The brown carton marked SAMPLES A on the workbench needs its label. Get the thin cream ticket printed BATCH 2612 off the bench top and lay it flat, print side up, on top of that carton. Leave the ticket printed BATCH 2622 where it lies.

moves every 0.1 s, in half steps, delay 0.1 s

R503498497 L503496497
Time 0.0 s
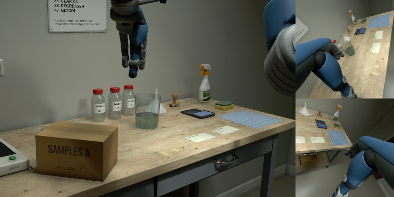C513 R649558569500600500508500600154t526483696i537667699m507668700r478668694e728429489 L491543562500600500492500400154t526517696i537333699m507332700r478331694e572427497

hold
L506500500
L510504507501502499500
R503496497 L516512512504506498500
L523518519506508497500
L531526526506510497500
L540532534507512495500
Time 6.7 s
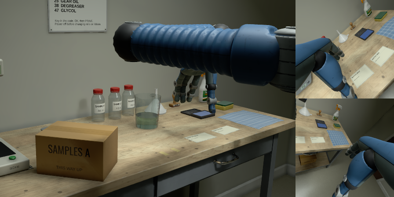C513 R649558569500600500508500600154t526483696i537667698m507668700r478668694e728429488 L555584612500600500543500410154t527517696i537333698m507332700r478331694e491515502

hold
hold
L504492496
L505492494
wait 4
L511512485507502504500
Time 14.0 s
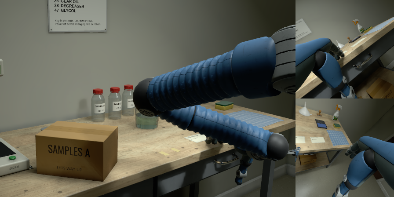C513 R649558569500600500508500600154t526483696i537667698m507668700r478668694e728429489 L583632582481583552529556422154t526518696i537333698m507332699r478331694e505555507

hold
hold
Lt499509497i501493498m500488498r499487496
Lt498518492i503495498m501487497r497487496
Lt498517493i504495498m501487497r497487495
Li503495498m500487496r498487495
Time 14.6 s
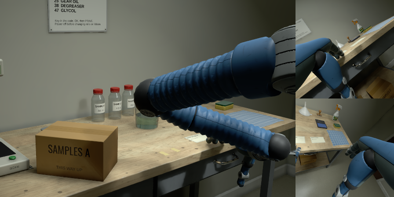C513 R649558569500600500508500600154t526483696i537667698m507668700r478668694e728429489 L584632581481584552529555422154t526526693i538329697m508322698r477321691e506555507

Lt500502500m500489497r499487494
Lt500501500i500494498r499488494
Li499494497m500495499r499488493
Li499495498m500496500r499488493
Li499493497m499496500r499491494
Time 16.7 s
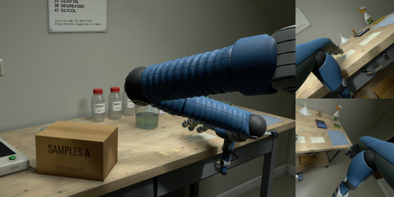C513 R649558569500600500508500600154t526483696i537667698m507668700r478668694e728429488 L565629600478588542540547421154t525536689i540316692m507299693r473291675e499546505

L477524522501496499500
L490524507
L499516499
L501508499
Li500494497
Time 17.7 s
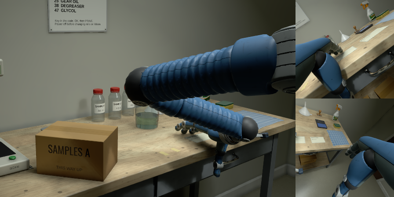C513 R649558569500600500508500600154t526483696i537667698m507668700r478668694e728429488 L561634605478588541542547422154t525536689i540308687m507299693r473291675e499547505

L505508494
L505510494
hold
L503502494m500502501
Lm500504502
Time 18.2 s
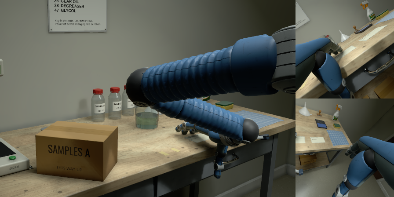C513 R649558569500600500508500600154t526483696i537667698m507668700r478668694e728429488 L561635604478588542542547423154t525536689i540305685m507297692r473291675e500547505

Lm500506502
Lm501507503
L504498498m501508503
L516500504m501508504
L530500512m500508504e525512520
L540500513e532518524
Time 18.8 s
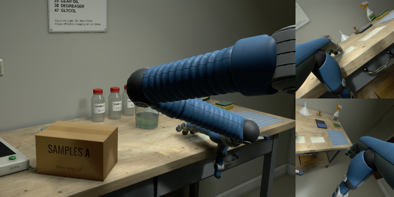C513 R649558569500600500508500600154t526483696i537667698m507668700r478668694e728429489 L562635605477588542542548423154t525536689i540305685m507300693r473291675e500548506

L546502510m501506503
L541502497m501504503
L538502486m502503502
L537500472m503502502
L538500462m503503501
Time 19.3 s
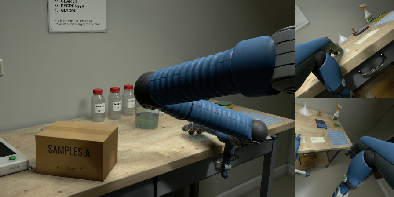C513 R649558569500600500508500600154t526483696i537667698m507668700r478668694e728429488 L570635605477588543542548423154t525536689i540305685m507299693r473291675e505550510

L543500450m502503500
L549500441m499502500
L556500437m497502500e526524510
L557500435m495503501e529528510
L554500438m495504502
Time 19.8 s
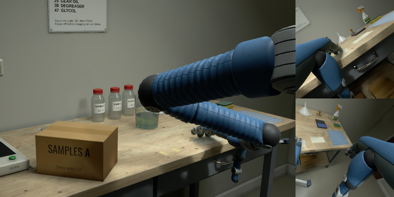C513 R649558569500600500508500600154t526483696i537667698m507668700r478668694e728429488 L578635596478588543542548423154t525536689i540305685m507298692r473291675e509553511

L549500441m497505502
L542500452m500505503
L532500462m504506504
L523500475m508506504
Lm509506504
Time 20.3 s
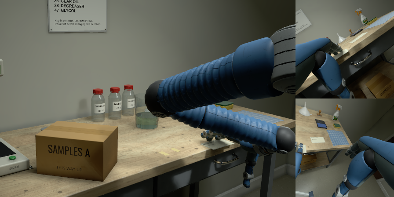C513 R649558569500600500508500600154t526483696i537667698m507668700r478668694e727429489 L586635586478588543542548423154t525536689i540305685m506299693r473291675e513557513

Lm508506503
L501500496m503506503
Lm498505501
Lm492503500
L501498499m491501499
L497484500m491502500
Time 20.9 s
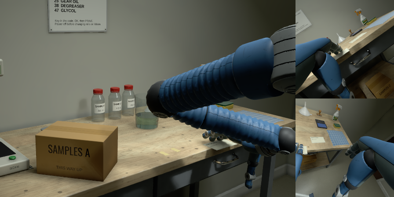C513 R649558569500600500508500600154t526483696i537667698m507668700r478668694e727429489 L587635585477588543541548423154t525536689i540305685m508299692r473291675e515557514

L494468500499500499500m493503501
L491450486507508504500m498503502e473482488
L489442471514516508500m503500501
L492454468514516508500m506498500
hold
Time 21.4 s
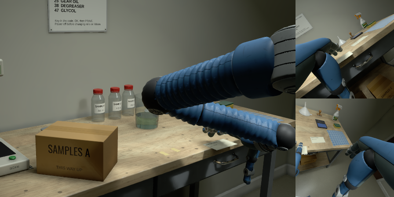C513 R649558569500600500508500600154t526483696i537667698m507668700r478668694e727429489 L586629584478586546537551423154t525536689i540305685m503300693r473291675e511555512

hold
L503496497501502501500
hold
hold
hold
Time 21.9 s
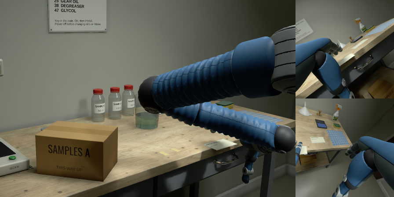C513 R649558569500600500508500600154t526483696i537667698m507668700r478668694e728429489 L585627582478584550533554423154t525536689i540305685m506299693r473291675e508554511

hold
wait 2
L500498500
hold
hold
L500496497
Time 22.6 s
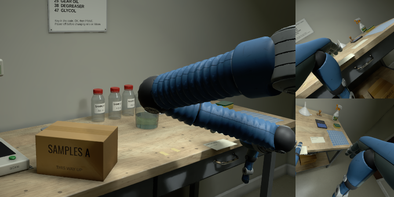C513 R649558569500600500508500600154t526483696i537667698m507668700r478668694e728429489 L585627582478584550533554423154t525536689i540305685m506299693r473291675e508554511

hold
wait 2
L501496501506500503500t502474509i497541514m501541506r505549518
L499494504512502505500t502470509i497545514m501545506r505552518
L499494507517502508500i497537510m500536504
L496492510522502509500t500484502i499519502m500512501r501516502
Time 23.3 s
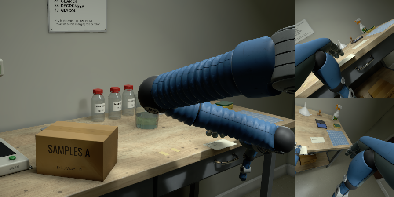C513 R649558569500600500508500600154t526483696i537667698m507668700r478668694e728429488 L585627583478583552533556424154t526516696i538339698m507334699r477331692e509554511

L498492511523502510500t500491501i500514501m500512501r500513500
L496492513525502512500t500493500i500512500m500512500r500513500
L496492513523504510500t500493499i500511500m500512500r500512500
L495492512524504509500t500492500i500511500m500512500r500513500
L495492512522502509500t500490500i500511500m500512500r500512500
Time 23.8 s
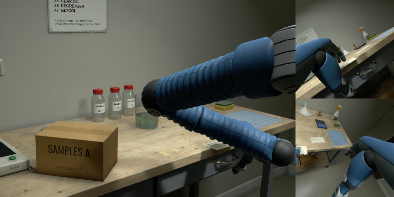C513 R649558569500600500508500600154t526483696i537667698m507668700r478668694e728429489 L584625586474572564527569433111t526497698i537364700m507356700r478356693e511556512

L496492510520502508500t500489500i500512500m500512500r500512500
L496494510520502508500t500490500i500512500m500512500r500512500e511518500
L498494509517502508500t500490500i500512500m500512500r500512500
L496494507516502506500t500490500i500513500m500512500r500512500
L497494506514502505500t500490500i500513500m500512500r500512500
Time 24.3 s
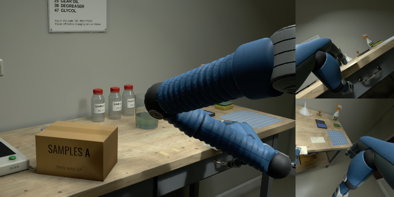C513 R649558569500600500508500600154t526483696i537667698m507668700r478668694e727429489 L582624589471561574522579443077t526482698i537383700m507375700r478376693e513559512

L497494506513502504500t500489500i500513500m500512500r500512500
L500494506512502505500t500489500i500513500m500512500r500512500
L500496506510502504500t500488500i500507500m500513500r500512500e506514497
L499496504510500504500t500488500i500505500m500513500r500512500
Lt500488500m500506500r500505500e498522487
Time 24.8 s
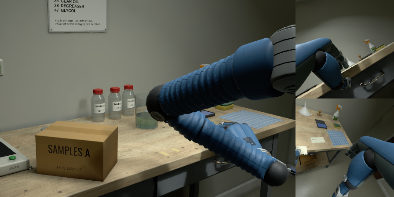C513 R649558569500600500508500600154t526483696i537667698m507668700r478668694e727429489 L581623591470553579519585450041t526465698i537403700m507394700r478395694e515560512

L499494501506500503500t500487500m500505500r500505500
Lt500498499i500501499m500501499r500502500e494516486
Lt500497499i500502499m500504499
Lt500496500i500499500m500501500
Lt500495500i500499500
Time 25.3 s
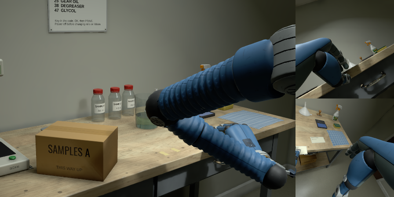C513 R649558569500600500508500600154t526483696i537667698m507668700r478668694e728429488 L581623592469551581518586453023t526453698i537405699m507403699r478403694e514563510

Lt500495500
Li500501499m500501499
Lt500497500i500503500m500504500r500503500
L503496497t500496500i500503500m500505500r500505500e498506496
Lt500496500e497510492
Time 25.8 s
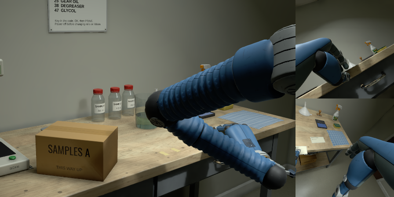C513 R649558569500600500508500600154t526483696i537667698m507668700r478668694e728429488 L581622592470550581518586453014t527446698i537406699m507406699r478405694e514564510

Lt500496500i500504500m500505500r500505500
Lt499496500m500505500r500505500
Lt499496500i500504500m500501500r500505500
Lt500496500i500504500m500499499r500505500
Lt500501500i500502500
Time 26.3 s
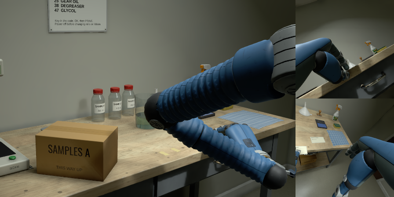C513 R649558569500600500508500600154t526483696i537667698m507668700r478668694e728429488 L581622592470550581517586453004t526440698i537411700m507410700r478413694e513565509

Lt500497499i500501499m500504499r500503500
Lt501493497i500503498r500501499
Lt501489497i500505498m500505499r500501499
Lt501490497r500501499
hold
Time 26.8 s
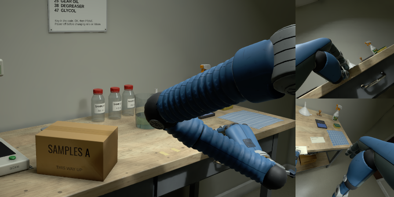C513 R649558569500600500508500600154t526483696i537667698m507668700r478668694e728429489 L581622592470550581517587453001t527439697i537412699m507411700r478415693e513565509

hold
L501486499
L500470500
L497444500499502499500
L492420500e464456494
L482396502499504499500e446436488
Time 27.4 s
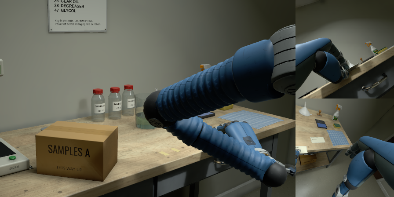C513 R649558569500600500508500600154t526483696i537667698m507668700r478668694e728430489 L581619592470550581517587453000t527437697i537412699m507413699r478416693e512563509

L469376504499506499500i499505498m500503499e433424476
L456366503499510499500e416410461
L443364499499512499500e403404440
L429374486499514499500t500495499
L414388472499518499500
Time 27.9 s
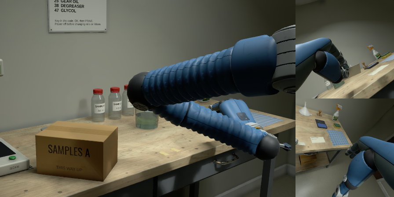C513 R649558569500600500508500600154t526483696i537667698m507668700r478668694e728429489 L575597593474552581516585450000t527435696i537413699m507414699r478416693e499548504

L404410460499518499500
L400428452499520499500
L400442449497520497500
L400452446497520497500
L400458443497518497500
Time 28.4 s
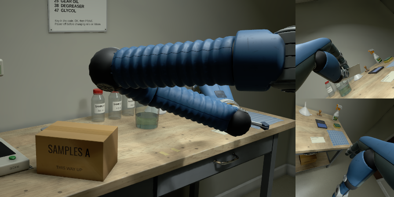C513 R649558569500600500508500600154t526483696i537667698m507668700r478668694e728429489 L557580587484555582510583446000t526436697i536413699m507414699r478416693e476530477

L400464440499518499500
L400468437497518500500
L397470435497520500500e479452290
Re490506510 L390470431496522499500e498442293
L380472427496522499500e513438300
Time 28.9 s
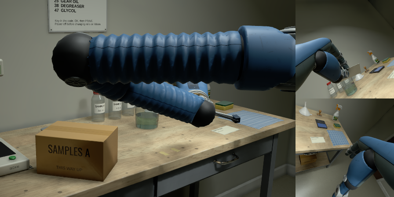C513 R649558569500600500508500600154t526483696i537667698m507668700r478668694e728430489 L539574576495557582503582443000t526435697i536413699m507414699r478416693e465520436

L374476424496524499500e527446312
L374480424494522500500
L381486431494520500500
L389490438494516500500e531478398
L396496445494512500500e524460438
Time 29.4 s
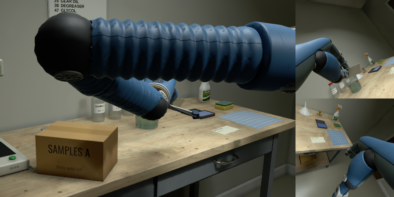C513 R649558569500600500508500600154t526483696i537667698m507668700r478668694e728430489 L517568563509559580493581441000t526435697i536413699m507414699r478416693e469510399

L399496447494512500500e517430472
L400498449494514500500
L395496446493516502500m500503498
L386498441493518502500
L376498437493520502500
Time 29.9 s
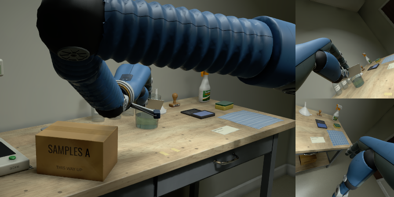C513 R649558569500600500508500600154t526483696i537667698m507668700r478668694e728430489 L497568553517561577487579440000t526435697i536413699m507414699r478416693e474498390

L372500436493522502500
L370504434493522502500
L369506436490522502500
L367508437492520503500
L367508437492520503500
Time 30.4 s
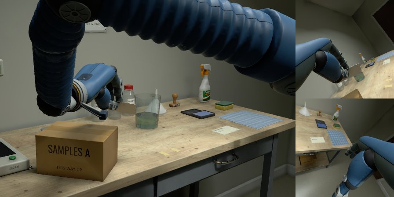C513 R649558569500600500508500600154t526483696i537667698m507668700r478668694e728430489 L472568541527564572477577440000t526436697i536413699m507415698r478416693e474486397

L375510441493520502500e475520577
L388512448493518502500e473530579
L408512458493514502500
L429510467494510503500
L452506478
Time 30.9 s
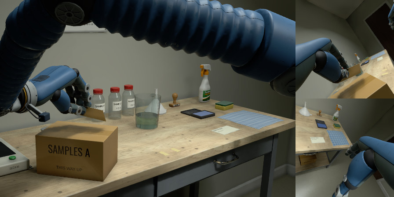C513 R649558569500600500508500600154t526483696i537667698m507668700r478668694e728430489 L449570530536567565468575441000t526436697i536413699m507415698r478416693e470489409

L475502485
hold
L500498497499500501500
Lt499495498i500505499
hold
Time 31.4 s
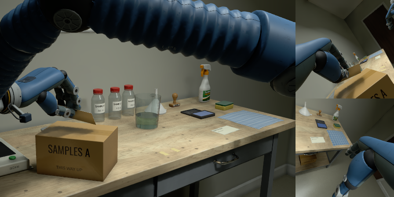C513 R649558569500600500508500600154t526483696i537667698m507668700r478668694e729430489 L442571528537568564466573441000t526436697i536413699m507415698r478416693e469491412

hold
L507502504
L516510515
L524520525
L524526527
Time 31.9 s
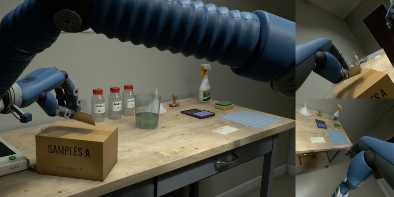C513 R649558569500600500508500600154t526483696i537667698m507668700r478668694e728430489 L443572529536568563466573441000t526436697i537413699m507415698r478416693e469491413

L516528515
L504530498
L497530486
L494528480
L495524482
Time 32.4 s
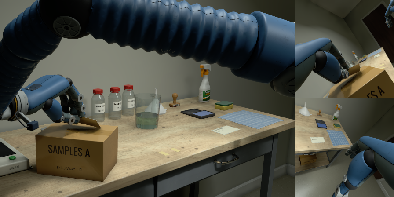C513 R649558569500600500508500600154t526483696i537667698m507668700r478668694e728430489 L445578531537568563466573441000t526436697i537413699m507415698r478416693e468494415

L497518486
L500512492
L500506494
hold
hold
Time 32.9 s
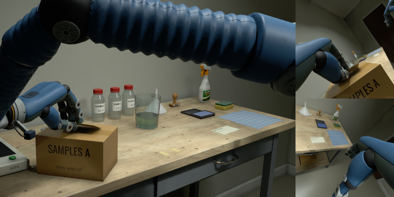C513 R649558569500600500508500600154t526483696i537667698m507668700r478668694e729430489 L444582529537568564466574441000t526438697i537413699m507415698r478416693e467497416

hold
hold
Lt500495499i500503499m500501500
Lt500498500i500501500
Lt500501500i500499500m500499500r500499500
Lt500502500i500498500m500497500r500497500
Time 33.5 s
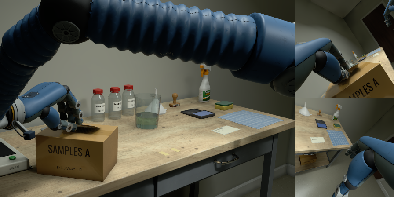C513 R649558569500600500508500600154t526483696i537667698m507668700r478668694e729430489 L444583529537568563466573441000t526438698i537413699m507415698r478416693e467497417

Lt500503500i500496500m500496500r500496500
Lt500504500i500495500m500494500r500494500
Lt500507500i500493500m500492501r500490500
Lt500508500r500491501
Lt501508500m500496501
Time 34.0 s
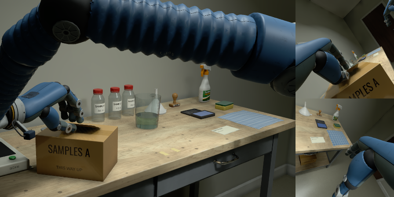C513 R649558569500600500508500600154t526483696i537667698m507668700r478668694e729430489 L444583529537568563466573441009t526442697i537407699m507408698r478409693e467496416

Lt501508501m500498500
Lt501508501
L503498497t501508502
Lt500508502
hold
Lt500508502
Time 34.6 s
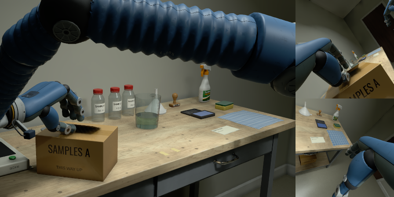C513 R649558569500600500508500600154t526483696i537667698m507668700r478668694e728430489 L444582529537568564466573441017t527446697i537404699m507403699r478403694e467496416

Lt500508503
Lt500509503
hold
L503496497
L503494494
L498494490t500510502
L497494483
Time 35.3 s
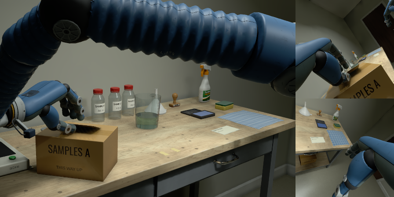C513 R649558569500600500508500600154t526483696i537667698m507668700r478668694e728430489 L444581529537568564466573441018t527448698i537404699m507403699r478403694e467496416

L492496479
L491498475
L488498472t500506501
L487498469
L491500475
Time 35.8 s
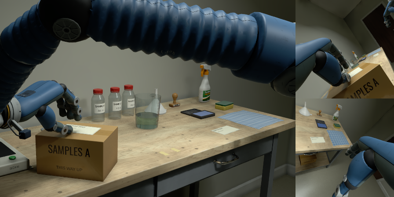C513 R649558569500600500508500600154t526483696i537667698m507668700r478668694e728430489 L442581526537568564466573441021t527450699i537404699m507403699r478403694e468496415

Lt499505501
Lt499504501
hold
L501498496
Lt499504500
L501494496t499509500i500494500m500494500r500494500
L501476496t499519500i500486501m500486501r500487500
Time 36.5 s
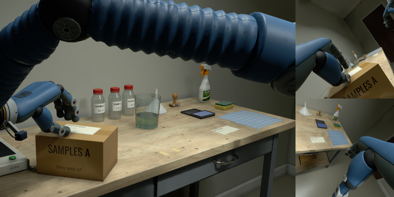C513 R649558569500600500508500600154t526483696i537667698m507668700r478668694e728430489 L441581523537568563466573441020t527450699i537404699m507403699r478403694e468496415

L502452491t499531499i500479500m501483500r500479500
L503422479t500540498i500477500m501483500
L504398463t500544496i500474500m500481500r500480500
L505384445t501540495i500473500m500471500r500474500
L507382428t500518500i500474500m500476502r500475501
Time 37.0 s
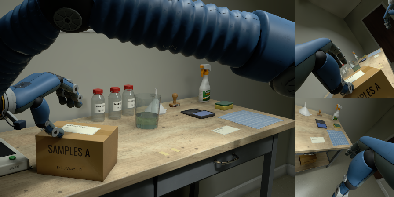C513 R649558569500600500508500600154t526483696i537667698m507668700r478668694e728430489 L441572521536569563466573441088t526492697i537375700m507380699r478379694e470490410

L509392413t502509503i500475500m500468500r500473500
L510404406t500505502i500476498m500472499r500477499
L509424410
L508442423t499503499m500491499r500488499
L505464450r500493500
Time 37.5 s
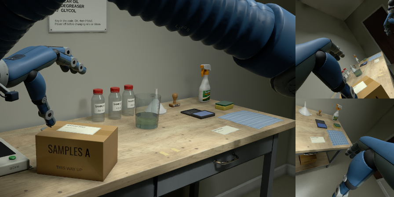C513 R649558569500600500508500600154t526483696i537667698m507668700r478668694e729430489 L442553506535569564466573440154t527516697i537334699m507335700r478338694e477476398

L505480472
hold
hold
hold
hold
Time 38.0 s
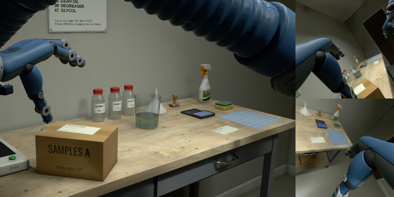C513 R649558569500600500508500600154t526483696i537667698m507668700r478668694e728430489 L442549500536568563466573441154t526517696i537333698m507333699r478331694e479473395

hold
hold
hold
L504496498
hold
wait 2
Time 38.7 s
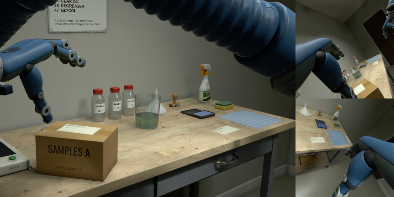C513 R649558569500600500508500600154t526483696i537667698m507668700r478668694e728430489 L442549500537568563466573441154t526518696i537333698m507333699r478331694e479473395

hold
hold
hold
hold
hold
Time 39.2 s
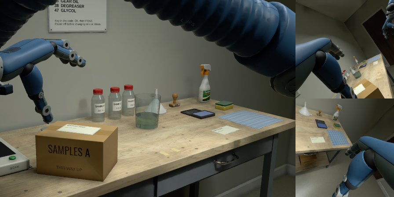C513 R649558569500600500508500600154t526483696i537667698m507668700r478668694e728430489 L442549500536568563466573441154t526518696i537333698m507333699r478331694e479473395

hold
hold
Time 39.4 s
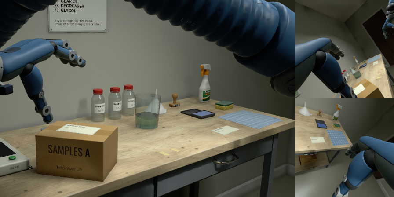C513 R649558569500600500508500600154t526483696i537667698m507668700r478668694e728430489 L442549500536568563466573441154t526518696i537333698m507333699r478331694e479473395

hold
hold
hold
hold
hold
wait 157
done
